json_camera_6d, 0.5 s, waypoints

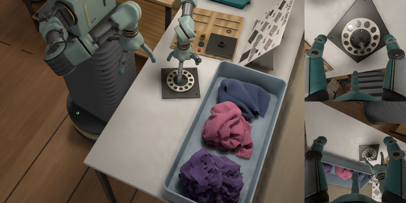R -77 -171 1305, 2 55 84, 55 -70 45, 142, tips 0 -82 147, 71 41 147, -71 41 147. L 144 -168 1578, 2 55 83, -20 82 -54, 142, tips 0 82 147, 71 -40 147, -71 -40 147. Base. Camera 2110, -2 -55 -83
{"right": {"position": [-0.077, -0.171, 1.305], "rotation": [-0.834, -0.452, 0.316, 0.551, -0.704, 0.448], "gripper": 0.142, "thumb": [0.000, -0.082, 0.147], "index": [0.071, 0.041, 0.147], "middle": [-0.071, 0.041, 0.147]}, "left": {"position": [0.144, -0.168, 1.578], "rotation": [0.980, 0.151, -0.128, -0.196, 0.819, -0.539], "gripper": 0.142, "thumb": [0.000, 0.082, 0.147], "index": [0.071, -0.040, 0.147], "middle": [-0.071, -0.040, 0.147]}, "base": [0.000, 0.000, 0.000]}

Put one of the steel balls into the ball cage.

{"right": {"position": [-0.076, -0.172, 1.306], "rotation": [-0.834, -0.452, 0.317, 0.551, -0.703, 0.449], "gripper": 0.142, "thumb": [0.000, -0.082, 0.147], "index": [0.071, 0.041, 0.147], "middle": [-0.071, 0.041, 0.147]}, "left": {"position": [0.149, -0.199, 1.581], "rotation": [0.980, 0.153, -0.124, -0.196, 0.820, -0.537], "gripper": 0.142, "thumb": [0.000, 0.083, 0.147], "index": [0.071, -0.040, 0.147], "middle": [-0.071, -0.040, 0.147]}, "base": [0.000, 0.000, -0.001]}
